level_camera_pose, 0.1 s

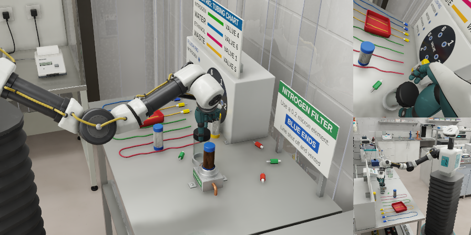R 83 746 1187, 0 100 0, 11 0 99, 64, tips 16 6 125, 24 85 126, 6 85 126, -10 42 58, -22 41 52. Base. Camera 865, 0 51 86, 100 0 0
R521687547500600500511500599064t500500500i500500500m500500500r500500500l500500500 B500500500

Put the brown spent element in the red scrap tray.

R521679544499600500506500600063t499502500i500501500m500501500r500500505l501499503
